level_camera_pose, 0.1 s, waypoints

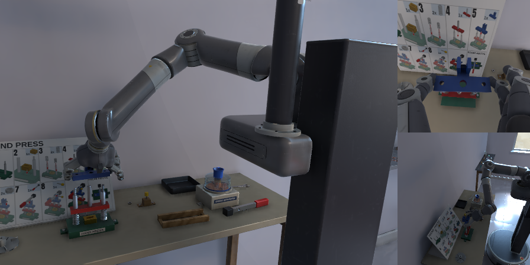R -345 363 998, -34 71 62, 87 -2 50, 113, tips 0 -71 176, 30 95 176, 0 65 179, -30 95 176. Base. Camera 558, 1 20 98, 100 -5 0
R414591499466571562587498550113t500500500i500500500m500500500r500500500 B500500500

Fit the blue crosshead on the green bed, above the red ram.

R410593501466570562587499549098t500535499m500449492r500501500
